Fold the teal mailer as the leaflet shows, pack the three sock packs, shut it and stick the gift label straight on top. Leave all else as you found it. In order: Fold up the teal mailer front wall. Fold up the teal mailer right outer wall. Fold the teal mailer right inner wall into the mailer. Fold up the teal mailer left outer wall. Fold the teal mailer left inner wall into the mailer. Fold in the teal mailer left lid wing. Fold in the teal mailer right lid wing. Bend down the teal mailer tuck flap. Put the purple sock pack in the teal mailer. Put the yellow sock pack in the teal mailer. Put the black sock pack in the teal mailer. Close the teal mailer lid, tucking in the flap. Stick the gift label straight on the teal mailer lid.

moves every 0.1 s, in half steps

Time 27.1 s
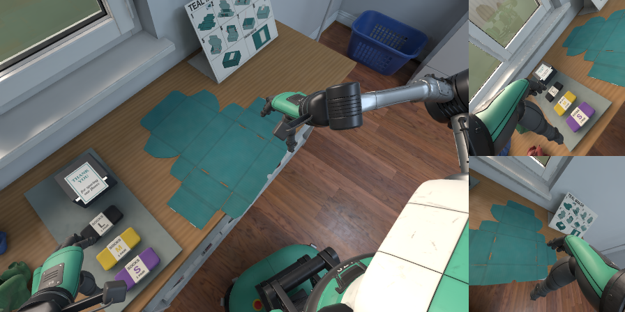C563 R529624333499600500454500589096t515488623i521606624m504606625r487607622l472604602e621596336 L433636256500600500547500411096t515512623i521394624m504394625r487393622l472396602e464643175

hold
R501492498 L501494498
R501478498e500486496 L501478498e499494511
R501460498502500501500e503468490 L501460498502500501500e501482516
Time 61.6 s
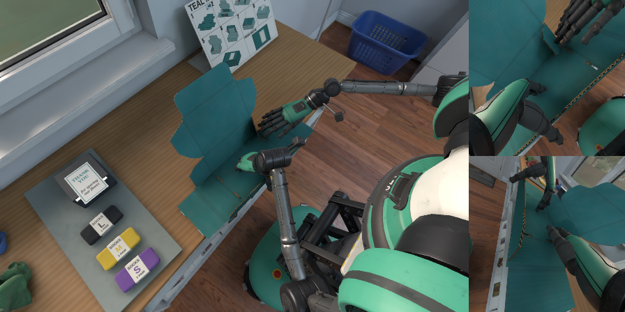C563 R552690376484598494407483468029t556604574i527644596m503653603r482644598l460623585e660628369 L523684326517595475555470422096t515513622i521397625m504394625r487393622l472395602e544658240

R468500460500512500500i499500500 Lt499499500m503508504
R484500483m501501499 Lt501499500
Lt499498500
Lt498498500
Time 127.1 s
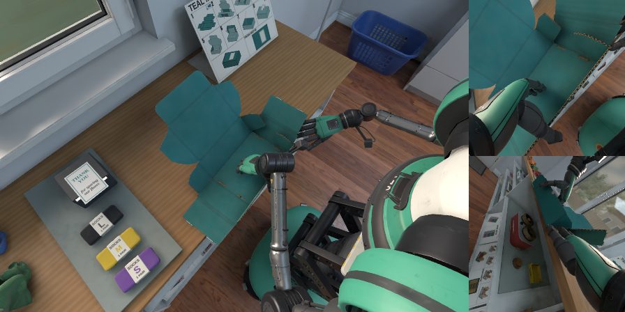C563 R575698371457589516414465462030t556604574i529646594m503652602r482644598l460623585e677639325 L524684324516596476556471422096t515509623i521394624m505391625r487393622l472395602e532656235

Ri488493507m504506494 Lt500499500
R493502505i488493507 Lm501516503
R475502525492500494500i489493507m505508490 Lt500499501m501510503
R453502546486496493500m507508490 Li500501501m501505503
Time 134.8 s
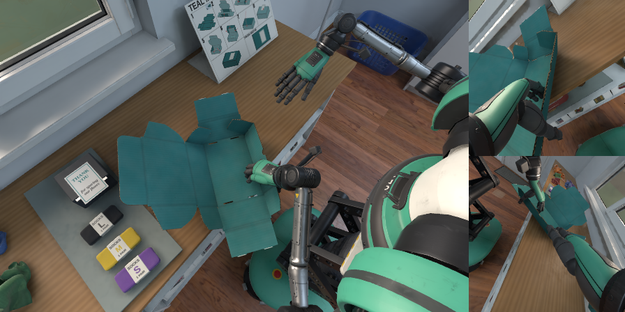C563 R561654392500600500421500439030t556604574i527644596m504653602r482644598l460623585e651626375 L528684322505600495576493435077t516506624i521416625m504412625r487413622l473417611e540657226

L500500496i500505500m500505500r500505500l499497498
L500502496i500501500m500505500r500505500
L500502496m500505500r500505500l499495498
L501502494i500499500m500505500r500505500l499492498
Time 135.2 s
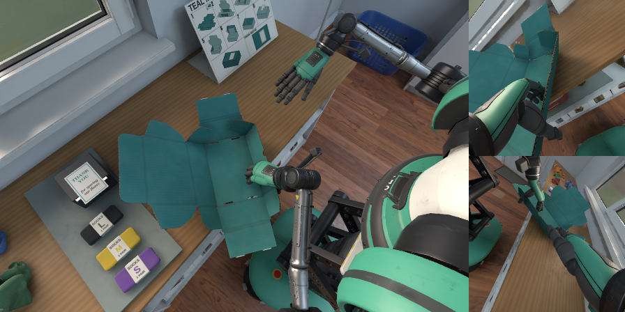C563 R561654392500600500421500439030t556604574i527644596m504653602r482644598l460623585e651626375 L528685322505600495576493435074t516506624i521417625m504417625r487419622l473417611e540657225

L499500493m500505500r500505500
Lm500505500r500505500
L500500496m500505500r500505500
L500502496m500505500r500505500
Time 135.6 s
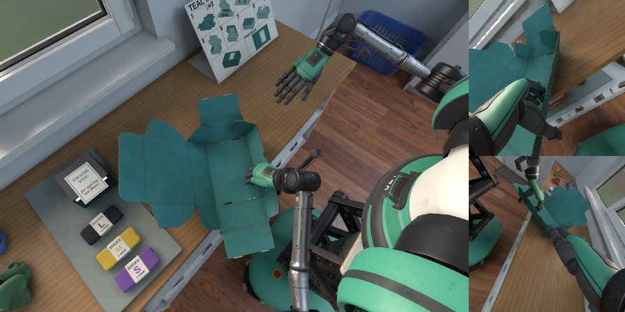C563 R561654392500600500421500439030t556604574i527644596m504653602r482644598l460623585e651626375 L528685320505600495576493435071t515506624i521416625m504424625r488425622l472410609e540657224

L500502496m500505500r500505500
L500500496m500505500r500505500
L500500496m500505500r500505500
L498500495m499505500r500505500
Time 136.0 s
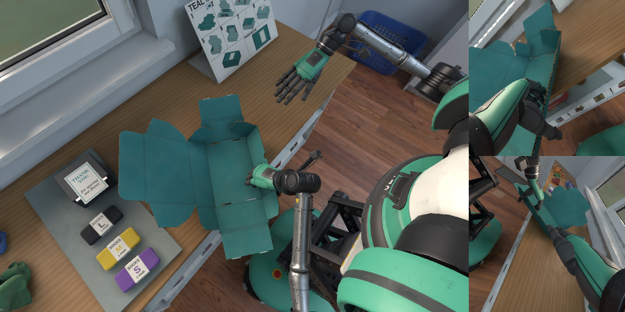C563 R561654392500600500421500439030t556604574i527644596m504653602r482644598l460623585e651626375 L528685319505600495576493435068t515506624i521416625m504430625r488431622l472410609e540657223

L498502495m499505500r500505500
L501502494m500505500r500505500
L501500494m500506500r500505500
Lm500506500r500506500
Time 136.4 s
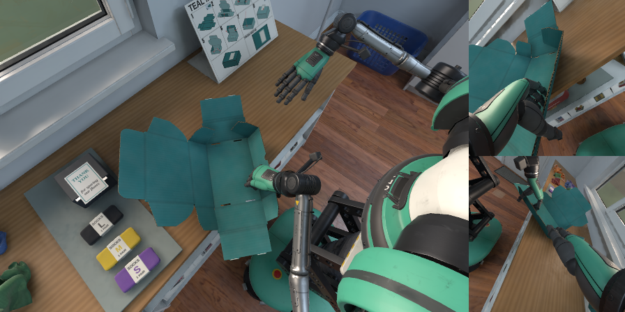C563 R561654392500600500421500439030t556604574i527644596m504653602r482644598l460623585e651626375 L528685318505600495576493435065t515506624i521416625m504435626r488437622l472410609e540657222

Lt500490502i500504500m500502499r500495500
L500502500t500476502i500511499m501505497l500501500
Lt501462500i500518498m501507496
Lt501467498i500517497m501509496l500502500
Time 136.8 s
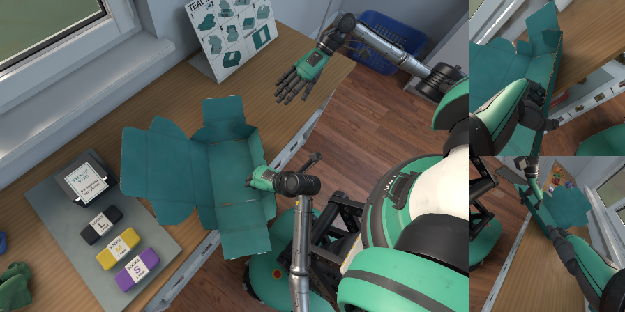C563 R561654392500600500421500439030t556604574i527644596m504653602r482644598l460623585e651626375 L528685318505600495576493435040t516487626i521424625m504440624r488432622l472411609e539657222

Lt500478496i500519496m500508498r500501500l500502501
R502498501 Lt500478490i499529492m500519497r500507500l500503501
R503496499 L503500499m500517498r500512500
R504496497 Lt500487494r500516500l501500500
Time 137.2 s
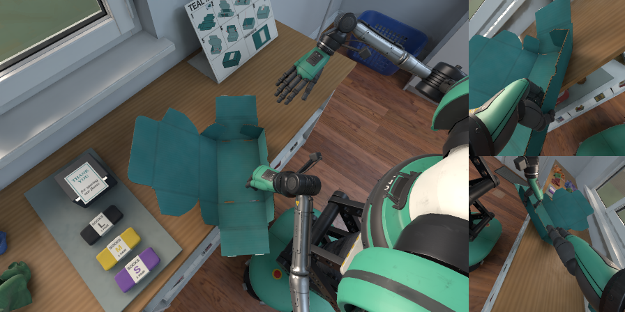C563 R562654392500600500421500439030t556604574i527644596m504653602r482644598l460623585e651626375 L528685318505600495576493435001t518467622i520446621m507455622r488438622l472414610e540657222

Lt499482493i500513496r500515500l500499500
Lt498479492i500510497m499505498
Lt498478492i500511497l500499500
Lt498478491i500512496m499505497r500502499
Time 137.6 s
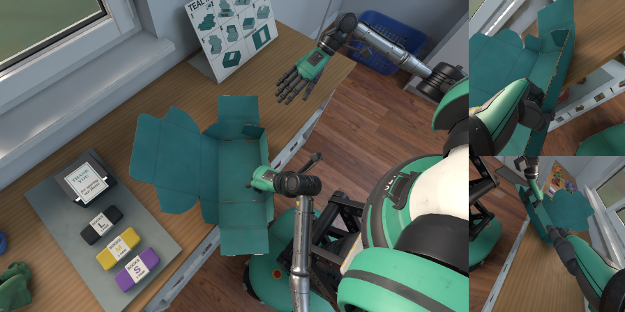C563 R562654392500600500421500439030t556604574i527644596m504653602r482644598l460623585e652626375 L528685318505600495576493435000t518467622i519448623m505458623r488452622l472413610e540657221

Lt498477491i501515494
hold
L498500499500508500500t497477491i501515494m500506496
L495500496500518500500
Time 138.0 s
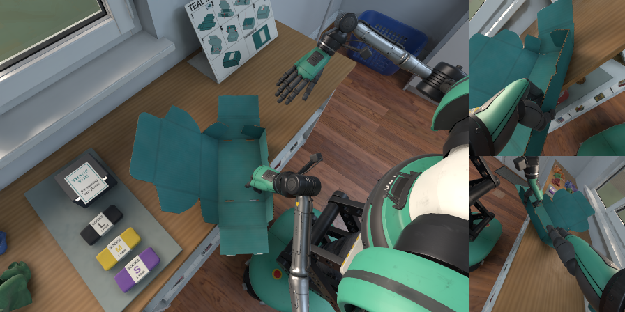C563 R562654392500600500421500439030t556604574i527644596m504653602r482644598l460623585e652626375 L528685318504600495574494433000t521466622i521448624m505461621r488453621l472412610e539657221

L492500494501526498500t495477490m500506495
L493500492501530498500t491477490m500502499
L491500491500534500500i494510495m501506496
L491500491500534500500i494508496m501508495
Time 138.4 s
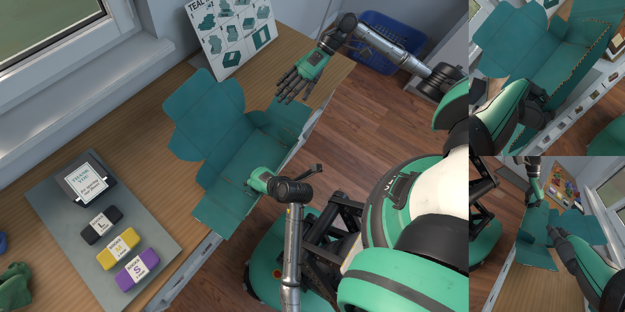C563 R562654392500600500421500439030t556604574i527644596m504653602r482644598l460623585e652626375 L526685316503600494557494418000t519466623i522451623m505457623r488453621l472412610e534654216

L490500493500534500500
L490500493501534498500t495476489i499513494m501510493
L491500491501534498500
L491500491500534500500
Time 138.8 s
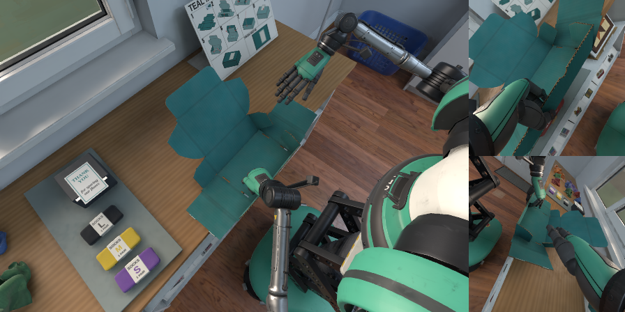C563 R562654392500600500421500439030t556604574i527644596m504653602r482644598l460623585e652626375 L524685315502600494539493408000t519466623i523450624m505459622r488453621l472412610e526650212

L493500492500532500500
L493502492498532499500t492475489i496512495
L493502492498528499500
L492502494500524500500
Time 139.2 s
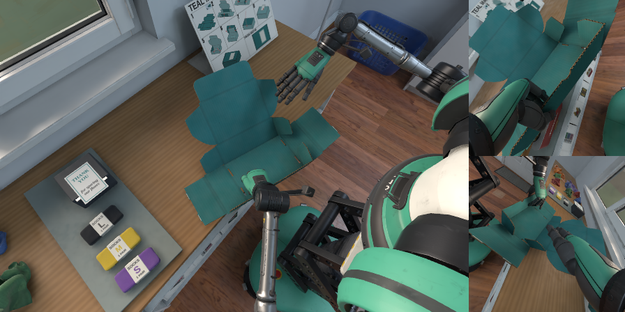C563 R562654392500600500421500439030t556604574i527644596m504653602r482644598l460623585e652626375 L522685313500600493516493401000t519467623i524452624m505459622r488453621l472412610e520646209

L495502496501516498500
hold
hold
L498502499498490499500
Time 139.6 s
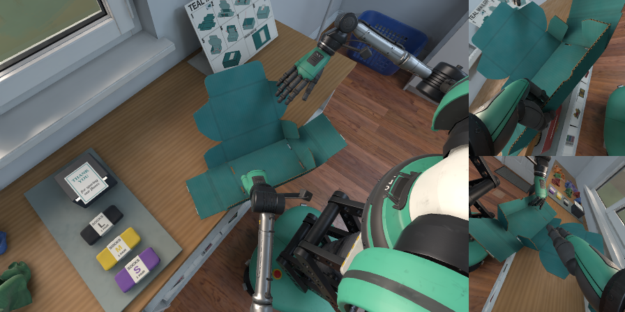C563 R562654392500600500421500439030t556604574i527644596m504653602r482644598l460623585e652626375 L522685313501600494511494401000t519467623i524453624m505459622r488453621l472412610e518644208

L496502498498480499500i496510494m501509493
L495502497498472499500
L495502497500466500500
L495500496500464500500t492474489i495508496m501512493
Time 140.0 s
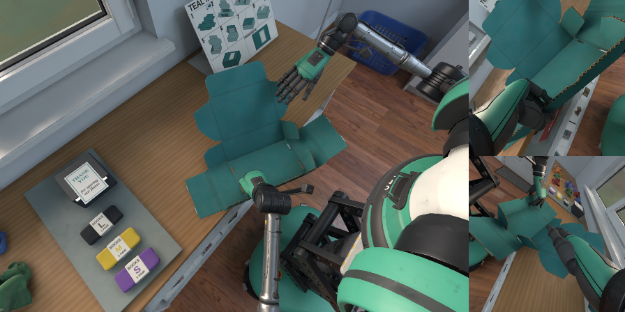C563 R562654392500600500421500439030t556604574i527644596m504653602r482644598l460623585e652626375 L521685312502600494531494405000t517468623i525454623m504456622r488453621l472412610e522646208

L495500496498464499500
L495500497498468499500m502514491
L496502498500474500500
L498502499500484500500t496474489m502516489
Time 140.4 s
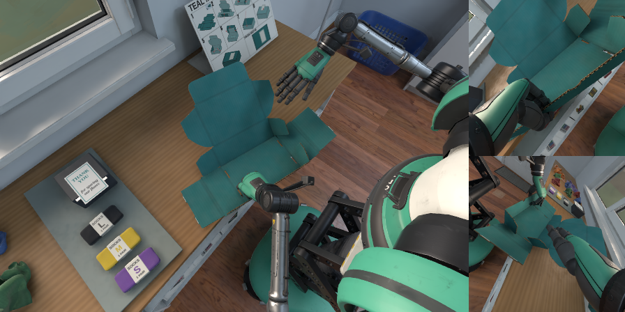C563 R562654392500600500421500439030t556604574i527644596m504653602r482644598l460623585e652626375 L521685312503600495549494413000t514468623i520454623m504456623r488453621l472412610e527649209

hold
hold
R493506488504498495500 L500500500498490499500
R486514473507496490500 L500500500498482499500i500506497m502516488
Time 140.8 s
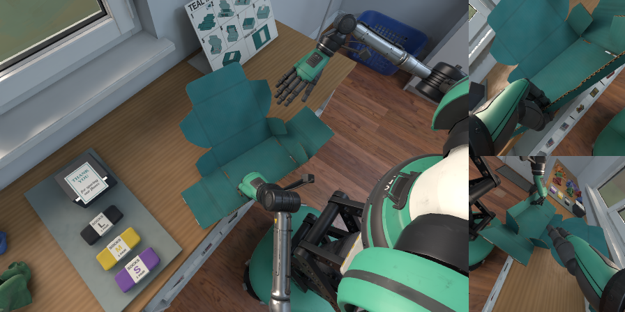C563 R561655390502600502421503438030t556604574i527644596m504653602r482644598l460623585e651626375 L521685312504600494554493416000t514468623i520454623m504455623r488453621l472412610e529650210

R482516467511496487500 L500500500500480500500
R483516465511494487500 L500500500500480500500
R481516465510494489500 L502500501500478500500e512510512
R481516465510494489500 L502500501498478499500
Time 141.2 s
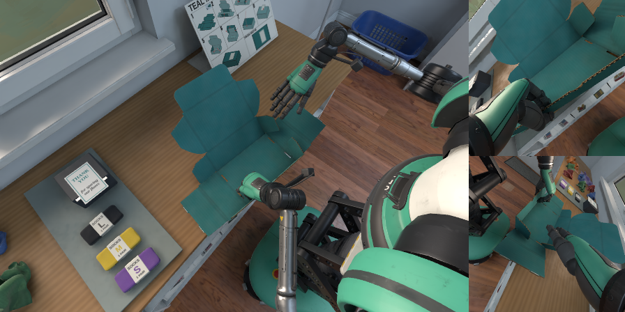C563 R558658383511599509424514436030t556604574i527644596m504653602r482644598l460623585e647627376 L521685312504600495566494425000t514468623i521454623m504455623r488453621l472412610e532652211

R481516466510496489500 L502500501498478499500
R482514469510496489500 L502500501498480499500
R488508479 L501500498500486500500
L500500500
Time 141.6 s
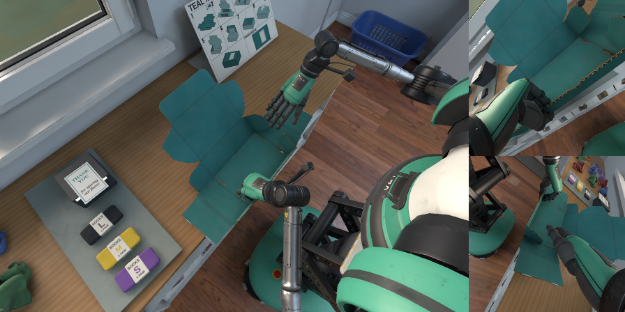C563 R555661378517597515427523435030t556604574i527644596m504653602r482644598l460623585e642629376 L521685312505600496574494433000t514468623i521454623m504456623r488453621l472412610e535654214

R501500498500498500500
hold
R500500500500500500500
Lt497475489i499505498
R495502497
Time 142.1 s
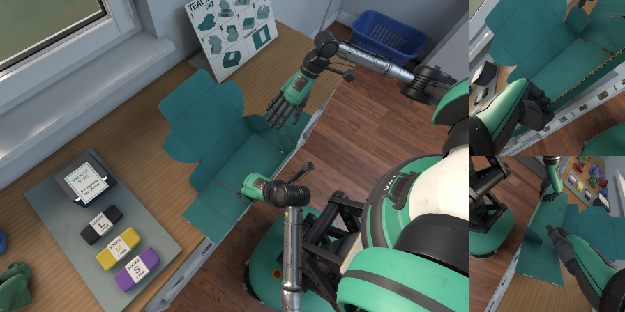C563 R555661378517597515427523435030t556604574i527644596m504653602r482644598l460623585e642629376 L521685312505600496574494433000t514468623i521454623m504456623r488453621l472412610e535654214

R473516478505496494500
R447534459512492488500
R435550451516492485500
R439560455514492485500
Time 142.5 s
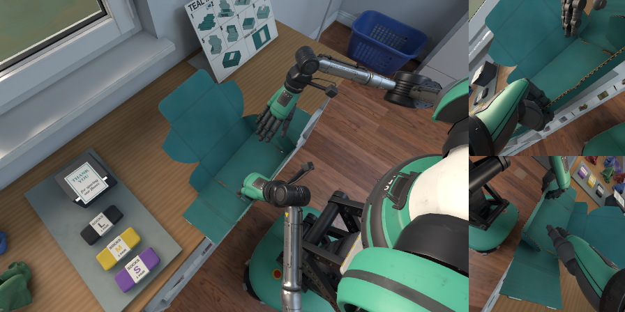C563 R545669371524594524433534434030t556604574i527644596m504653602r482644598l460623585e631633375 L521685312505600496574494433000t514468623i520454623m504456623r488453621l472412610e535654214

R454572467510492489500
R471580477506494496500
R487566489503496499500
R498546499
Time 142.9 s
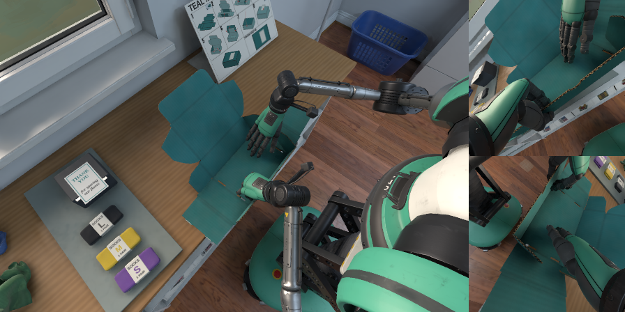C563 R540683367528592528437540433030t556604574i526644596m504653602r482644598l460623585e622637371 L521685312505600496574494433000t514467623i520454623m504456623r488453621l472412610e535654214

R506532505
R510532507 Lt497481494i500503499m501512492
R514540509 Lt499493498i500501499m501505497
R514546509m499497503 L500500500499500497500t500501500i500499500m500499500
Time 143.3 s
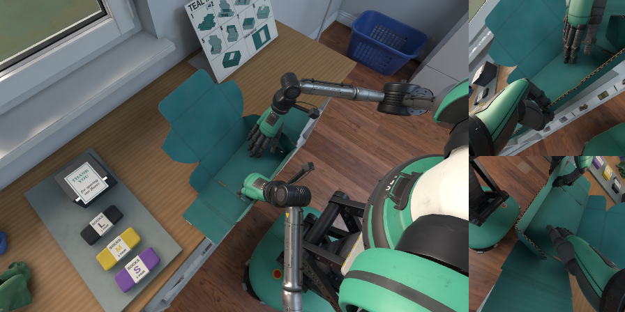C563 R541687369523594526435534432033t556604574i527644596m506659594r482645597l460623585e625638371 L521685312504600496574494433000t515468623i520453623m506455623r488453621l472412610e535654214

R511540505m499494509 L500500504497502496500i500499500r500498500l500499500
R508534502m498491512 L498500508496504494500t500501499i500498500m499499499r500497500l500498499
R504530500510500485500i500498502m498490514 L497498512496504494500t500502500i500498500m500498500r500496500l500497499
R505528498i500498503m498490513 L494498513495502496500t500505500i500491501m499492501r500493501l500494498
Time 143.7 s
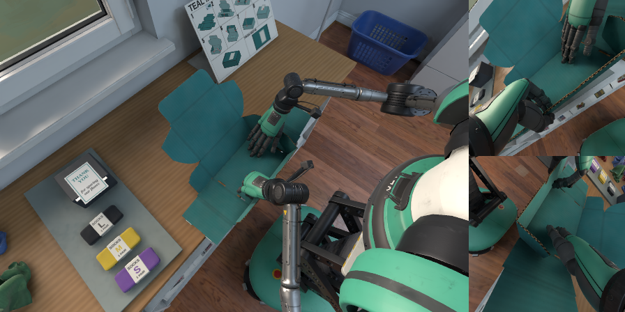C563 R541688369519595523434530431033t556604574i527645595m506660593r483646596l460623585e628638370 L522685313507600494572490431004t514471623i520451623m505453623r488451621l472411609e534654216

Rm497490513r500498502 L494498513495502497500t501511501i500484501m499485501r500485500l500490496
Ri500498502m497490513 L497498512497502496500t501517500i500480501m499475502r500474501l501490495
Ri501499501m497489513r500499502 L497496512497502496500t502523500i500478501m500474501r499476500
Rm497488514r500498503 L496498509497502496500t502526498i500477501m500476501r499478500
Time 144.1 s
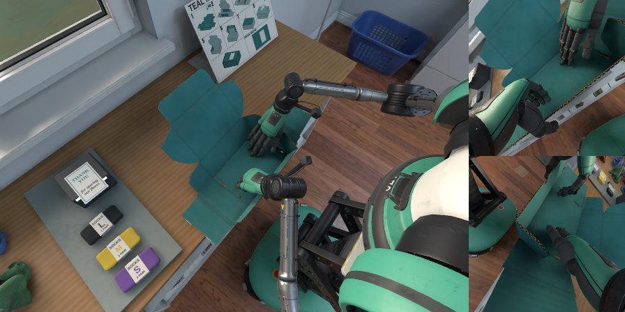C563 R541688369518596523434529431033t556604574i527644596m505659595r482645597l460623585e628638370 L522684315509599491571488431043t515489624i520431625m504430625r487427622l473402606e534655219

Ri500498502m497488514r500499502 L497498510497502496500t502527497i500478501m500483501r500486500
Ri500498502m497487514 L497500510496502498500t502525495i500480500m500481500r501483500
R506528501m497487514 L497498512496502498500t500521494i500482500m500481500r501482500
Rm496487514r500498502 L497500512497502496500t501513495i501484498m500481499r500483499l499494497
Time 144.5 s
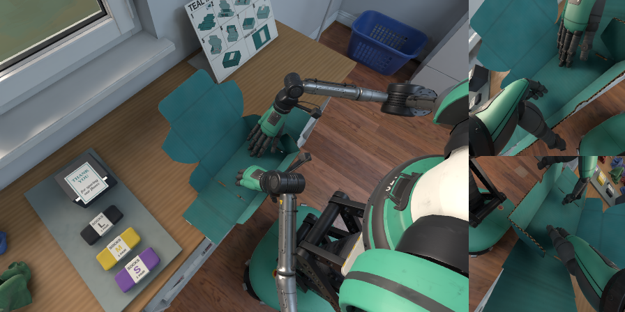C563 R541688369518596523434529431031t556604574i527643598m505658596r482644599l460623585e628638370 L522684316510599489570485430096t517521619i521404626m504405626r488406622l473402606e533655222

Rm496487513 L496500509t501505498
L496500509499502497500t500498500r500493499l499494497
Ri501500500m496488512r500500499 L497498507498502499500t499493503i500497499m500499500r500496500
Rm496488512r500500499 Lt501490504
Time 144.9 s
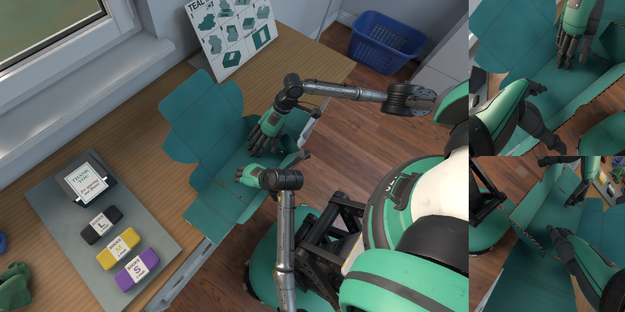C563 R541688369518596523434529431032t556604574i527643597m504658594r482644598l460623585e628638370 L522683318511599488568483429096t517525617i521397625m504394625r488393621l472396602e533656224

Rm497487513 L496502503t500488506
Rm497486515 Lt499487505
Rm497484517r501499502 Lt499487505
Rm497484518 Lt501486504
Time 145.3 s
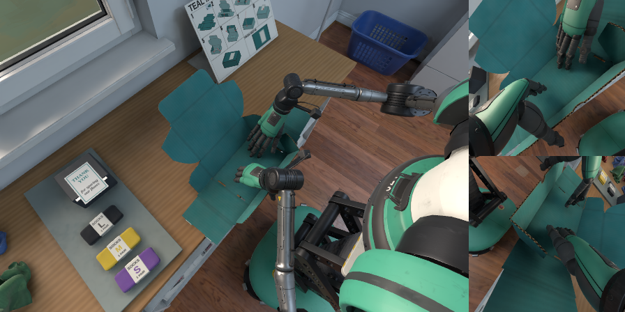C563 R541688368519595523434530431032t556604574i527643597m504658594r482645598l460623585e628638370 L522683318512599488568483429096t516516622i521396625m504394625r488393622l472395602e533656224

Rm497483518 Lt501489503
Rm497483519r501500500 L496504505t501489503
Rm497482519 L496504509498500499500t500491502
Ri501500500m497481520 L497504512497500496500t500492502
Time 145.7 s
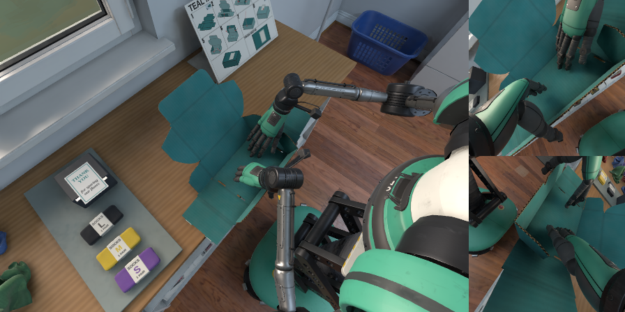C563 R541688368519595523434530431032t556604574i527643597m504658595r482644598l460623585e628638370 L522683318512598487568483429096t516508624i521396625m504394625r488393622l472395602e533656225

Rm497481521 L497504512497502496500t500494501
Rm497480521 L497502512t501498500
Rm497480521 L497500512498502499500t501500499
Rm497479521 L497500512496502498500t501503498
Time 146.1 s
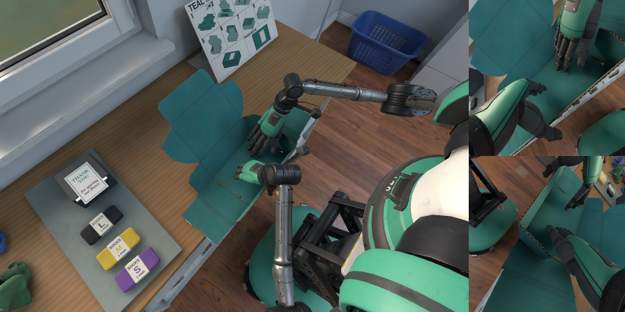C563 R541688368518596523434529431032t556604574i527643597m504658596r482644598l460623585e628638370 L522683320513598486567481428096t516506623i521396625m504394625r488393622l472395602e532656227

Rm497479522r501501499 L497500512497502496500t501502499
Ri500501500m497478522 L497500512497502496500t500501500
Rm497477523 L497500512
Rm497475524r499500500 L497500512496500498500
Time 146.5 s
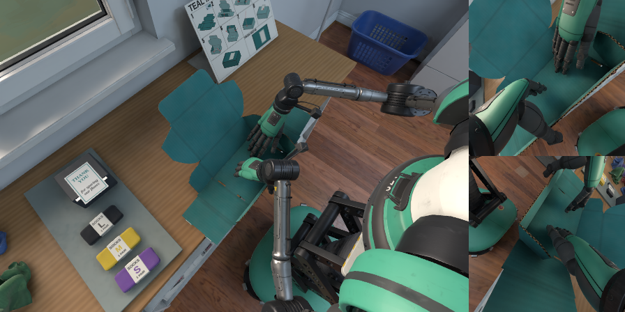C563 R541688368518596523434529430032t556604574i527644597m504658596r483645597l460623585e628638370 L522683322514598484566479428096t515510622i521396625m504394625r488393622l472395602e532656230

Rm497474525 L497500512497502496500
L497500512495502496500t501498501
Rm497472525 L497500512
L497500512496502498500
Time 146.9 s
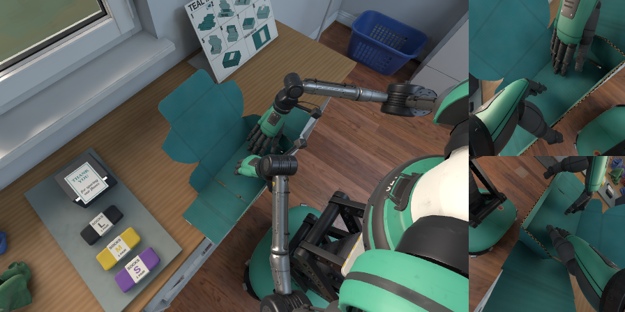C563 R540687368518596523434529430031t556604574i527644597m504657598r482645597l460623585e628638370 L522682323516597482565476428096t515510622i521396625m504394625r488393622l472395602e531656233

Rm497472524 L497500512497502496500
Rm498471524 L497500512495502496500
L496500513495502496500
L498500514494502495500
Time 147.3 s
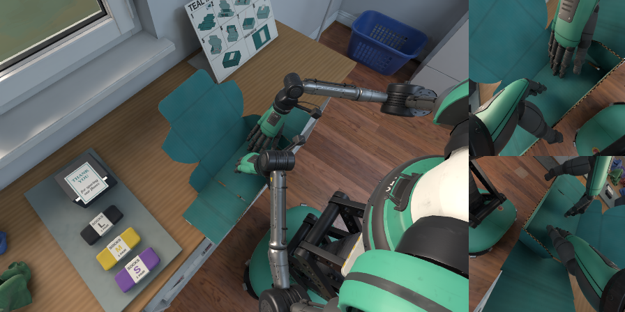C563 R540687368517596523434528430031t556604574i527644597m504655600r482645597l460623585e628638370 L522682325518596480563473427096t515510623i521396625m504394625r488393622l472395602e531656236

Rm498471523 L498500514492504494500
L499504511492504494500
Rm498471524 L502510505492502494500
L504516500t501497500
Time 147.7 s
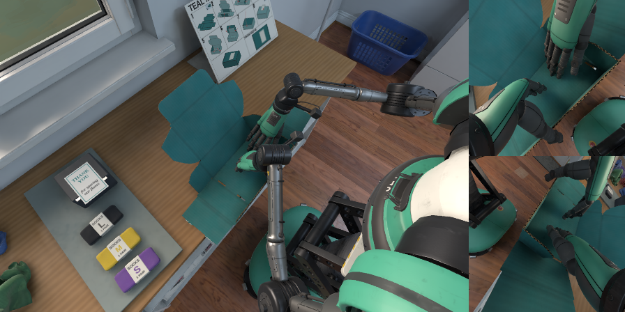C563 R540687368517596522434528430031t556604574i527644597m504655600r482645597l460623585e628638370 L523682326522594474560466427096t515510623i521396625m504394625r488393622l472395602e530655240

L505518498495500497500
L504522495
Rm499470524 L504526497
L504530497t501499501m501500501
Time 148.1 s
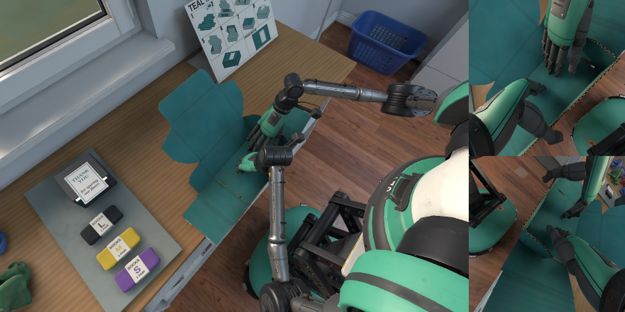C563 R540687368517596523434529430031t556604574i527644597m504655600r482645597l460623585e628638370 L524684325521594474560467427096t516509622i521396625m503394624r488393622l472395602e531655239

hold
Rm499469524
Rm500470524 Lm502499502
Lt500495501
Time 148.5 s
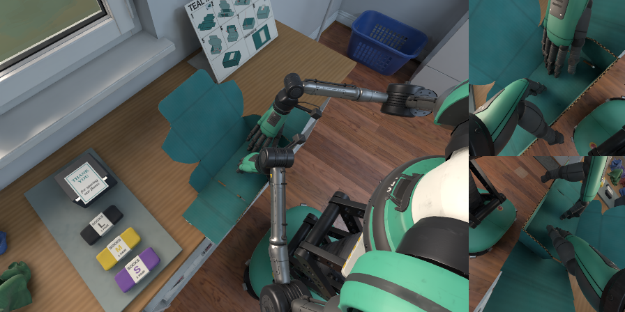C563 R540687367517596523434528430030t556604574i527644597m504654601r482645597l460623585e628638370 L524684325520595476561468427096t517512622i521396625m503394624r488393622l472395602e531656239

Lm502499503
hold
hold
Lm503498502
Rm500470523
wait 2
Lt499498501m503497501
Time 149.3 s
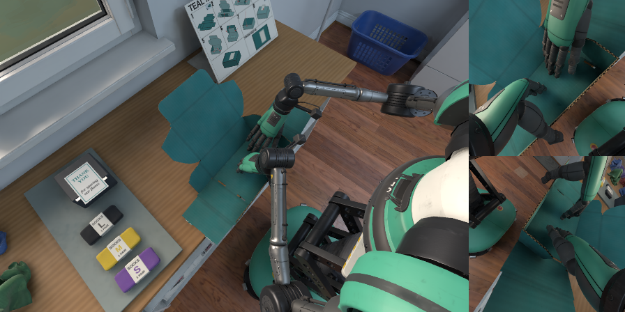C563 R540687367517596523434528430030t556604574i527644597m504654601r482645597l460623585e628638370 L524684325519595476561469427096t517509622i521396625m504395626r488393622l472395602e531656238

Rm501470523
hold
Rm501471523
Lm503496501
Lm503496500
L501528498
Lm503496500
Rm500472523 Lt499496500
hold
Lm503495501
R510520507 L501530498
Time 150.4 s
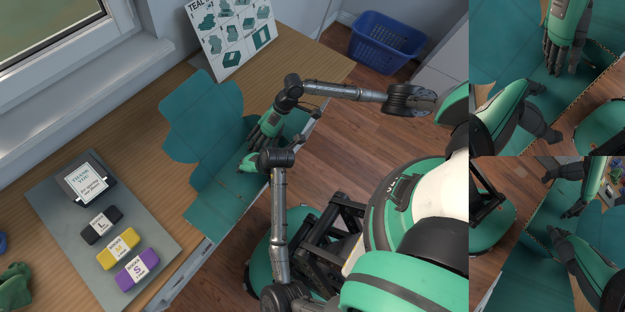C563 R540687368518596523434529431031t556604574i527644597m504655600r482645597l460623585e628638370 L524684325519595476561469427096t516508622i521396625m504395625r488393622l472395602e531656238

R505502503 L501534498
R504484502 Lt498498501
R505472507m503474520 L502536496
R510456511509502486500m502478515 L504536495m503492500
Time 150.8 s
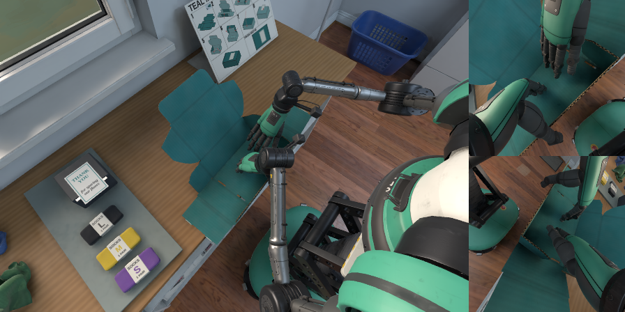C563 R541682367523594526435534432021t556604574i527644597m504636618r482645597l460623585e626637371 L524684326519595476562470427096t515511622i521396625m504397625r488393622l472395602e531656238

R511440514503504493500m502488507 Lt499496501m503490500
R514430518498504499500m500511492
R519430525496504503500m499523484 Lm503489500
R536438541493506505500m499521484 Lm503488500
